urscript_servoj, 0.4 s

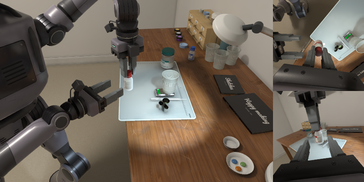R joints 49 -2 -76 93 -142 13 11, 350 262 159, 14 99 1, 99 -14 -1, 56. L joints -21 123 29 118 -60 80 -159, 358 329 195, 0 0 -100, 31 95 0, 22. Torso joints 271. Camera 791 -167 606, -50 63 -60, 78 63 0
servoj([0.8634, -0.0263, -1.3278, 1.6291, -2.4837, 0.2341, 0.2005]) # right
rq_move(103) # right
servoj([-0.3597, 2.1463, 0.5024, 2.0516, -1.0556, 1.3982, -2.7782]) # left
rq_move(195) # left
set_torso([0.271])

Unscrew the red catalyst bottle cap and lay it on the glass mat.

servoj([-0.3619, 2.1481, 0.5032, 2.0490, -1.0553, 1.3979, -2.7799]) # left
rq_move(255) # left
